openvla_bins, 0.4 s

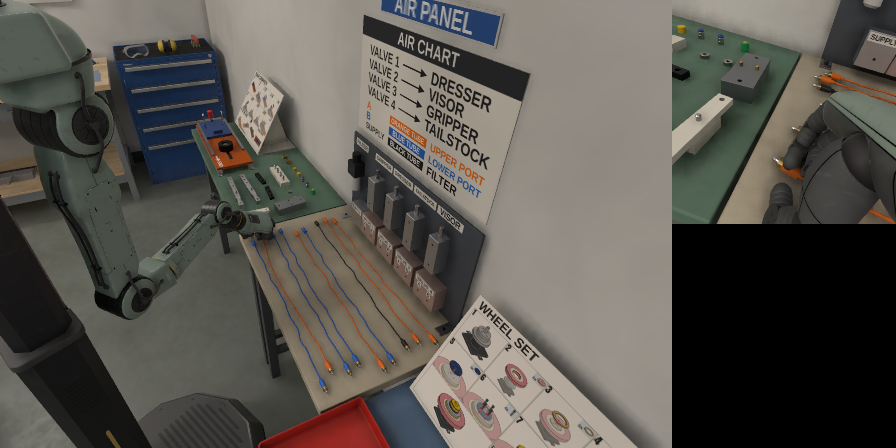R -276 38 1412, -15 51 85, 92 -25 31, 7, tips 22 37 129, 24 73 127, 8 53 89, -13 48 80. Base. Camera 889, 1 -80 -60

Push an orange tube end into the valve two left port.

128 125 126 128 128 128 25 128 128 128 128 130 130 128 128 128 128 128 128 128 128 128
